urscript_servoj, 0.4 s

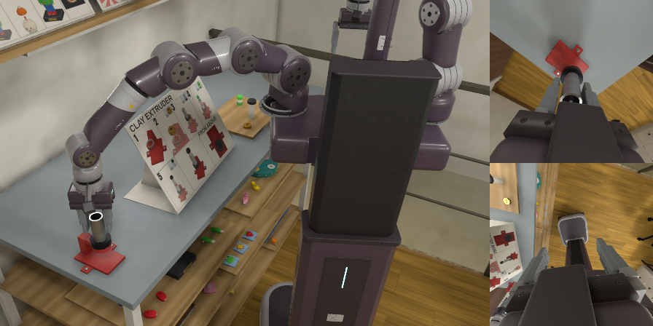R joints -30 8 6 112 0 55 30, 347 -23 391, 0 0 -100, 0 -100 0, 94. L joints 123 63 16 53 0 47 -117, -227 637 125, 0 1 -100, 11 -99 -1, 44. Torso joints 816. Base. Camera -1043 259 909, 82 2 -57, 5 -100 3
servoj([-0.5166, 0.1342, 0.0981, 1.9586, 0.0007, 0.9514, 0.5162]) # right
rq_move(0) # right
servoj([2.1429, 1.1010, 0.2852, 0.9205, 0.0044, 0.8229, -2.0345]) # left
rq_move(135) # left
set_torso([0.816])
set_base([0.000, 0.000, 0.0000])

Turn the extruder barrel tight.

servoj([2.1396, 1.1057, 0.2837, 0.9152, -0.0052, 0.8290, -1.1885]) # left
set_base([0.000, 0.000, -0.0001])
